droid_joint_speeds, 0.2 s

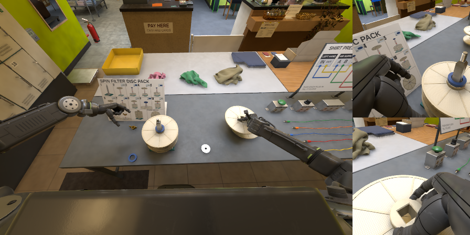R joints 18 63 -49 93 4 -47 136, 528 -427 128, 52 24 -82, 42 -91 0, 32, tips 13 9 105, 12 69 105, 5 37 53, -8 34 48, -18 34 44. L joints 43 76 -62 105 117 -39 -9, 451 254 262, -24 -53 -81, -91 41 0, 50, tips 13 4 105, 12 -82 105, 5 -36 62, -9 -34 56, -18 -33 50. Torso joints 904. Base. Head -1 56. Camera 124 -1 742, 56 -1 -83, -2 -100 0

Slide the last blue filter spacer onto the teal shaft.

[0.10, 0.23, -0.14, 0.60, 0.17, 0.14, -0.39, 0.79, 0.000, 0.000, 0.000, 0.000, 0.000, 0.000, 0.000, 0.000, 0.000, -0.005, 0.007, -0.006, -0.001, 0.005, -0.005, -0.51, -0.09, 0.02, -0.31, 0.48, -0.06, -1.11, 0.37, 0.000, 0.000, 0.000, 0.000, 0.000, 0.000, 0.000, 0.000, 0.000, 0.000, 0.000, 0.000, 0.000, 0.000, 0.000, 0.000, 0.000, 0.000, 0.00, 0.00, 0.00]
